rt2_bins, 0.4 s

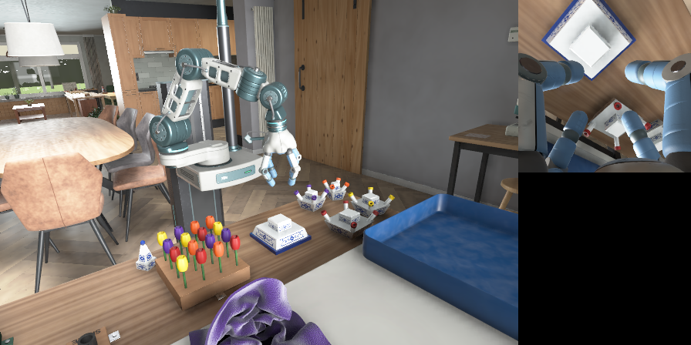R 450 50 958, -3 11 -99, -1 99 11, 66, tips 0 -42 157, 42 0 158, 0 42 158, -42 0 158. Base. Camera 1204 -551 1306, -78 53 -32, 57 82 -5

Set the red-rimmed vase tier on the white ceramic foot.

0 163 191 97 118 127 133 150 128 128 128 128 128 128 128 128 128 128 128 128 128 128 128
